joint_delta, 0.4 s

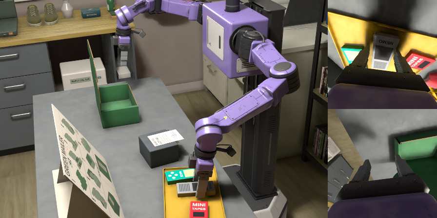R joints 99 49 89 106 -55 -108 92, 516 -183 169, 14 0 -99, 2 100 1, 70. L joints 97 91 68 77 -59 -80 -6, 431 637 23, 15 -4 -99, 22 98 0, 69. Torso joints 724. Base. Camera 808 1725 923, -21 -86 -47, -96 27 -5

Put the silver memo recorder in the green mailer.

L499499498499500505498497 B500500500
